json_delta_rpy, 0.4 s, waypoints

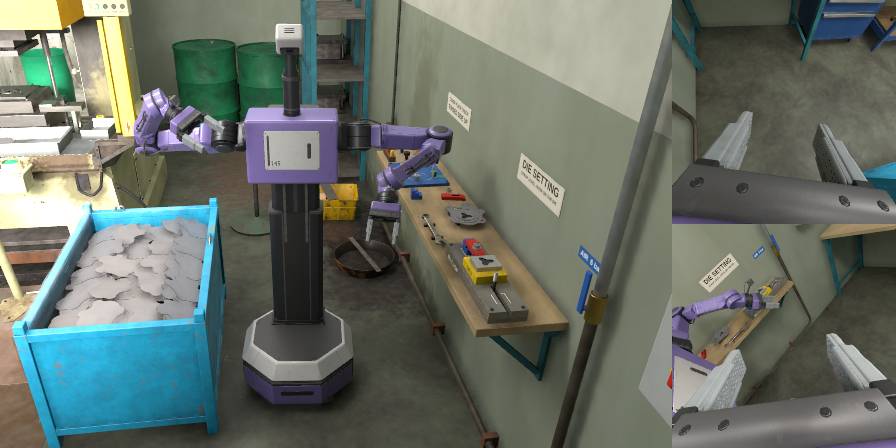R 352 -244 416, 36 82 -44, 80 -51 -31, 94. L 514 289 137, 71 -19 -68, -26 -97 0, 71. Base. Camera 2055 87 1018, -88 3 -47, 3 100 1

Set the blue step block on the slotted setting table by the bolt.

{"right": {"position": {"x": 5.1, "y": 3.1, "z": -1.2}, "rotation": {"roll": -0.1, "pitch": 0.2, "yaw": 0.0}}, "left": {"position": {"x": 1.5, "y": 3.1, "z": -1.9}, "rotation": {"roll": -0.1, "pitch": 0.2, "yaw": 0.0}}, "base": {"forward": -29.1, "left": 0.8, "turn_left": -3.3}}
